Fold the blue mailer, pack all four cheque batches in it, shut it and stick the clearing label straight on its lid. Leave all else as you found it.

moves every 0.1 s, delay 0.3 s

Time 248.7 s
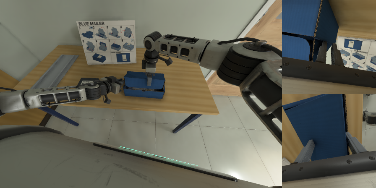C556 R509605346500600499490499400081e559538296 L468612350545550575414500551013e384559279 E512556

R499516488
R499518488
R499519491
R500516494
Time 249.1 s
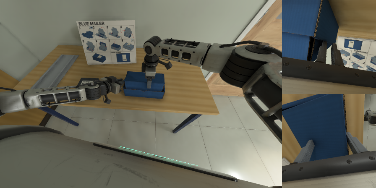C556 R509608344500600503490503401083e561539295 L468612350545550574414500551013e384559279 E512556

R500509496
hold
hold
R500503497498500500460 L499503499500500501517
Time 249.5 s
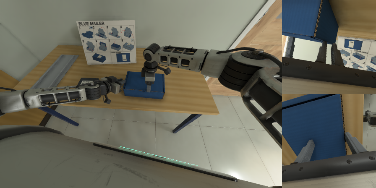C556 R509614341500600502490502401081e562542295 L469612350545550574414500552013e384559279 E512556

R503492499498500501460 L493494497500500503500
R506480502499500501460 L485484493501500506500
R509476506500500502485e510485501 L478480486504501511500
R510481506500500503500 L471485478507503516500
R511487507500500504500 L465491471509504521500
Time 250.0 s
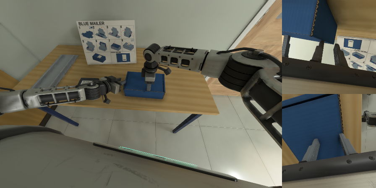C556 R509613340500600500490500401041e563542294 L467611349544550574414499552030e383558278 E512556

R511490508500500505500 L462495466510504525500
R512492509501500505500 L461496464511504527500
R513492508501500505500 L460496465512504527500
R514492508501500506500 L459498468512504528500
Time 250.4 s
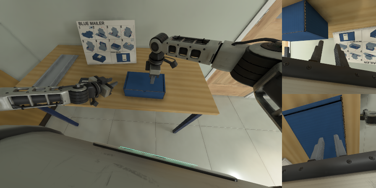C556 R513604343495600500490500400026e568537294 L455604340535552578420474554030e375546272 E512556

R515493509501500506500 L458501471512505529500
R517494509500500506500 L457504475513505531500
R519493510500500506500 L456507479513505532500
R520493510501500507500 L456508481513505532500
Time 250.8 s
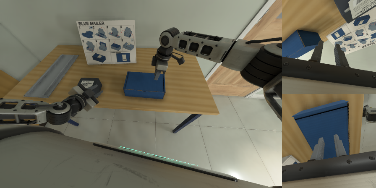C556 R519600347487599502490500400026e574537293 L437603325519549585442436550030e370533264 E512556

R519493509501500507500 L458508482513505530500
R512496506 L475505489508503518500
L492502496503501506500
L499501500
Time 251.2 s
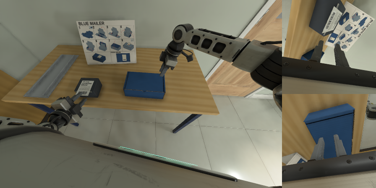C556 R527597351477597502490500400026e580537290 L418605315505537593484409538030e370528262 E512556

hold
hold
hold
hold
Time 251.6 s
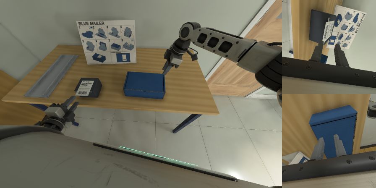C556 R530596352474597503490500400026e582538289 L411606312503531595501405531030e370529261 E512556

L501501501
hold
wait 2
L497508510
L496516521
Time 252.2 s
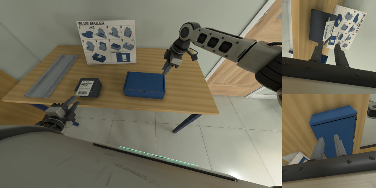C556 R530596352474597503490500400026e582538289 L412606312503531595501405531030e370530262 E512556

L497516524
L498511522
L499507520
L500504519
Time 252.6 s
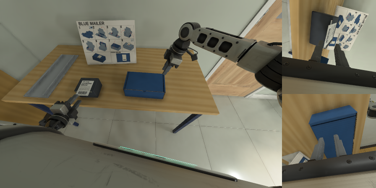C556 R530596352474597503490500400026e582538289 L411611318503531595501405531030e370533262 E512556

L500502511
hold
L500500500
hold
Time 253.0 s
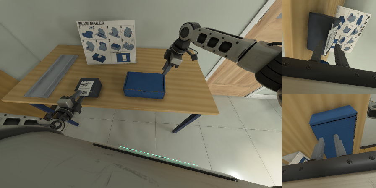C556 R530596352474597503490500400026e582538289 L410614327503531595501405531030e371536263 E512556

L500500500500500500470
hold
hold
hold
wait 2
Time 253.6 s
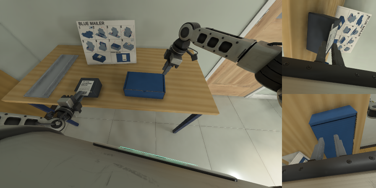C556 R530596352474597503490500400026e582538289 L410614327503531595501405531001e371537263 E512556

L500501499
L500493497
L500484495
L500478493
L500476495
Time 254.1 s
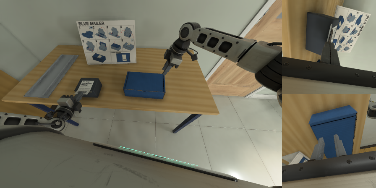C556 R530596352474597503490500400026e582538290 L410613327503530595501405530000e371536263 E512556

L500474495
L502471495
L510474499
L521480506
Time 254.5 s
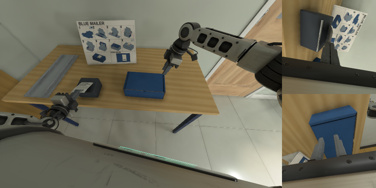C556 R530596352474597503490500400026e582538290 L410604325503531595501405531000e370528262 E512556

L536489516500501500500
L547497523
L552500526500501500500
L553500526e514556524
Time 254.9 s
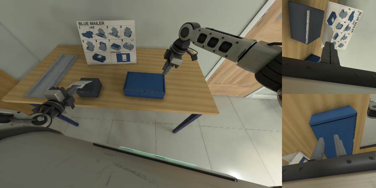C556 R530596352474597503490500400026e582538290 L415594325503531595501405531000e370520261 E512556

L553499525500501500500
L554499524500502500500
L554501520
L555500517
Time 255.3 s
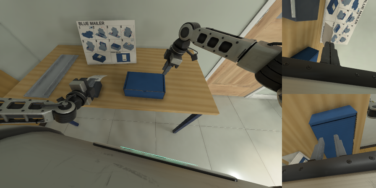C556 R530596352474597503490500400026e582538289 L437593335504531595501405531000e373542268 E512556

L556500511501501500500e545538529
L557500506500502500500
L558500501500502500500
L559500498
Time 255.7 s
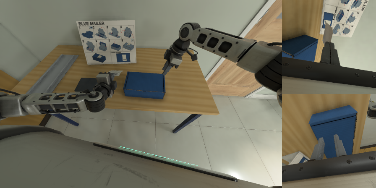C556 R530596352475597503490500400026e582538289 L461593345505531595501405531000e388564281 E512556

L559500495500501500500
L557501495500502500500e554516512
L545506496e543510507
L531510497e529507501
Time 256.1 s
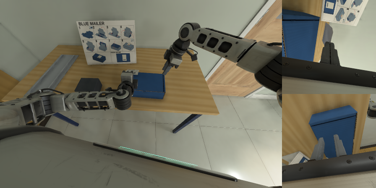C556 R530597352474597503490500400026e582538289 L486593346507531595502405531000e411578290 E512556

L516508498
hold
hold
hold
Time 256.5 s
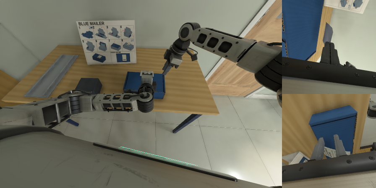C556 R530596352474597503490500400026e582538289 L506596344508531595503405531000e430583293 E512556

hold
hold
L499500499
hold
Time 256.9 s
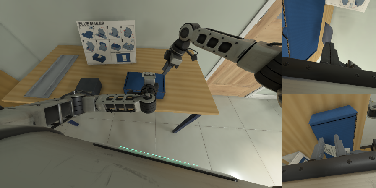C556 R530597352474597503490500400026e582538289 L508596344508531595503405531000e431584293 E512556

hold
hold
R485505503 L500508500
R469510505 L500516499
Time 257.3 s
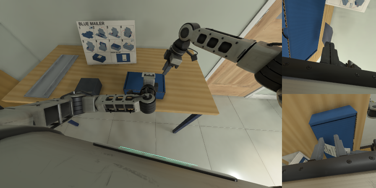C556 R530597352474597503490500400026e582538289 L507596344508531595503405531000e431584293 E512556

R462512505500499500500 L499517497
R465512505e469503509 L500514495
R472516504 L500512494
R478519503 L500512494
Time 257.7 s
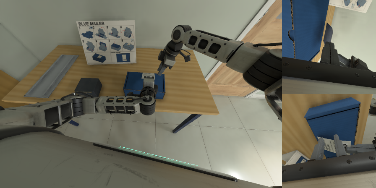C556 R521599354474597502490500400026e576539291 L507601343508531595503405531000e431585292 E512556

R486522501 L500512495
R492522501 L500512497
R497519500 L500513497
R499513500 L500512498
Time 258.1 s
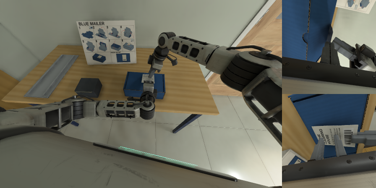C556 R510607355474597502491500400026e564542294 L507606341508531595503405531000e430586290 E512556

R500509500 L500506499
hold
hold
hold
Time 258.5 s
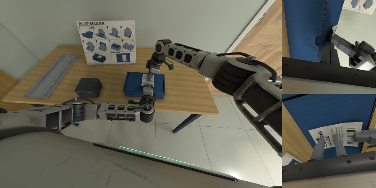C556 R508613355474597502491500400026e560546294 L507612340508531595503405531000e431588288 E512556

L500496500500500500513
L500493498
L498493490500500500500
L495495480498501500500e494501498
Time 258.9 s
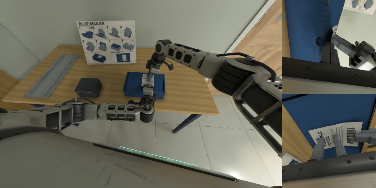C556 R508613355474597502491500400026e560546294 L507612340508532594503405532000e431588288 E512556

L489495483497500500500
R500502500 L484495488496500500500
R499495495 L478495494496500501500
R499487489 L473494498496500501500
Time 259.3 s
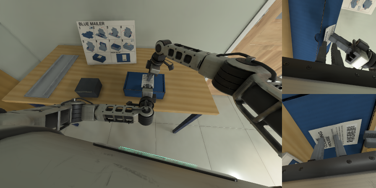C556 R508613356474597503491501400026e560546294 L505608335509533594503406533013e429588287 E512556

R499487482 L470492500495500500500
R499495477e522494497 L471493500496500500500
R498503480 L482496501498499501500
R499508487 L494498501499499500500
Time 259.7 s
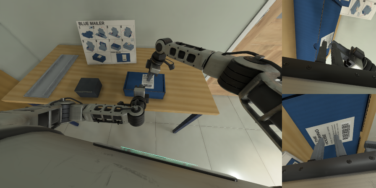C556 R508610352475597503491501400026e564545294 L495606332509539591504408539013e420586286 E512556

R500512492
R500512495
R500507498
R500503499
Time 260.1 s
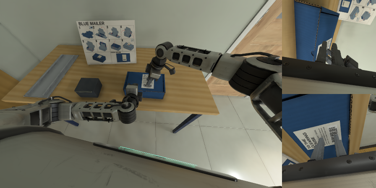C556 R507612344474597503491501400026e571544292 L489604332508542590504409542013e412582286 E512556

L500501500
hold
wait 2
R500494499499500500540 L480497505498500501540
R500484499499500500540 L460495509496500501540e460474497
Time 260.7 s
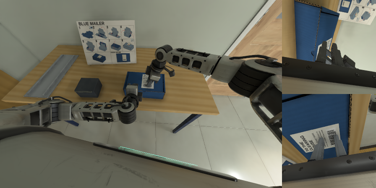C556 R507614344474597503491501400026e571546292 L489604332508542590503409542013e412583286 E512556

R500478500500500500540 L452494510496500500540e453466495
R503478500500500500524 L455493510496500500537
R511478499 L460494510496500500500
R519478498 L464495510496500500500
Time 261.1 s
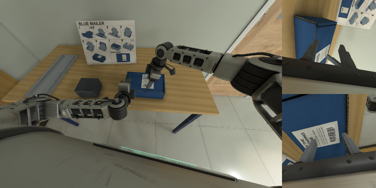C556 R507609343474597503491500400066e572545292 L478603335508546589504411546053e404578285 E512556

R528479497 L470497510497500501500
R535479497 L476498511497500501500
R541479496 L479499511497500500500
R543479495e530488485 L480498511498500500500
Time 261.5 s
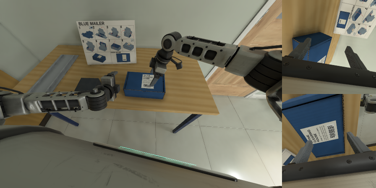C556 R513600343474597503491500400090e577540291 L460600339508551586504414551090e387563281 E512556

R543479495e529487483 L480498511498500500500
R543480495e526488484 L480499511497500500500
R544480495e525489482 L480499511497500501500
R540480496 L482498510498500501500
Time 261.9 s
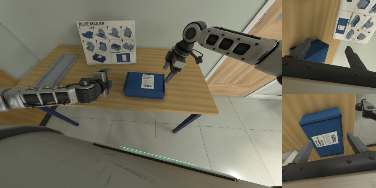C556 R531591341474597503491501400090e590536285 L451600344508554584505416554090e380554278 E512556

R524487497 L489499506
R508497499
L499500500
hold
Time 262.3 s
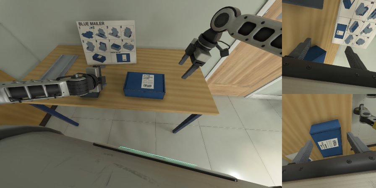C556 R549582339474597503491501400090e601530277 L443599349507557582506418557090e377546275 E512556

hold
hold
hold
hold
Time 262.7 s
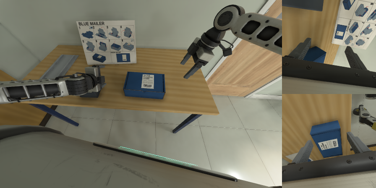C556 R550581339474597503491500400090e602530276 L443599349507557582506418557090e376546275 E512556

hold
hold
hold
hold
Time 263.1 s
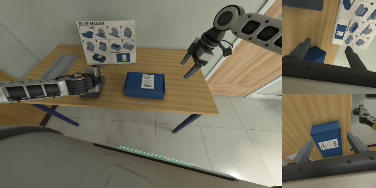C556 R550581339474597503491500400090e602530276 L443599349507557582506418557090e376546275 E512556

hold
hold
hold
hold
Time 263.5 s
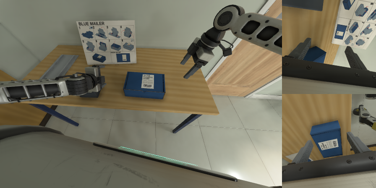C556 R550581339474597503491500400090e602530276 L443599349507557582506418557090e376546275 E512556

done
